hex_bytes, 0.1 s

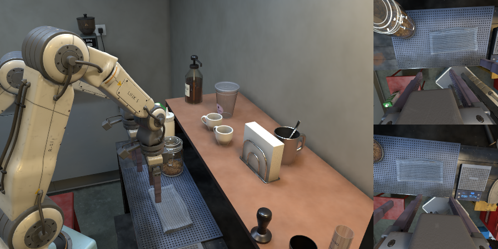R -93 597 696, 0 100 0, 30 0 -95, 70. L -167 597 839, 0 100 0, 35 0 -94, 70. Camera 1619, 0 48 88, 100 0 0

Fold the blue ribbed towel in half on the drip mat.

done
